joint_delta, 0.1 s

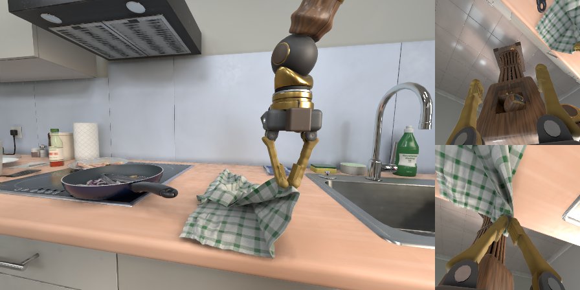R joints 170 14 -21 134 -15 -32 35, 300 -357 1011, -1 2 -100, -72 -70 0, 2. L joints 154 -2 61 77 -23 -88 59, 360 -48 1242, 0 1 -100, 0 -100 -1, 100. Torso joints 390. Camera 157 -61 1098, 74 -66 -9, -67 -75 1

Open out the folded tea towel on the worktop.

R501516398543496537539504 L500499500498500498500500 T499
